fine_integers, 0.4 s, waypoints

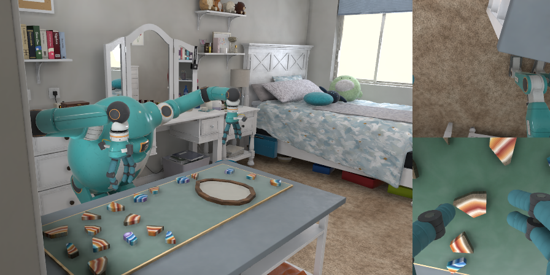R 486 -409 137, 0 1 -100, -24 97 0, 49, tips 0 -34 145, 12 33 146, -12 33 146. L 428 406 110, 0 0 -100, 0 -100 0, 126, tips 0 75 145, 12 -74 147, -12 -74 147. Base. Camera 1334 -1151 575, -55 80 -25, 82 57 2
48649,-40861,13657,-3779,31179,78,4936,0,-3370,14550,1151,3275,14617,-1151,3276,14617,42769,40614,11013,-31400,-4,3,12610,0,7515,14544,1152,-7409,14653,-1151,-7409,14653,0,0,0

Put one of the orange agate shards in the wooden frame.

48575,-49109,12716,-4673,31120,28,5036,0,-3421,14567,1151,3353,14622,-1152,3353,14622,42774,40618,10992,-31393,-2,10,12610,0,7516,14543,1151,-7410,14652,-1152,-7410,14652,-6,0,1
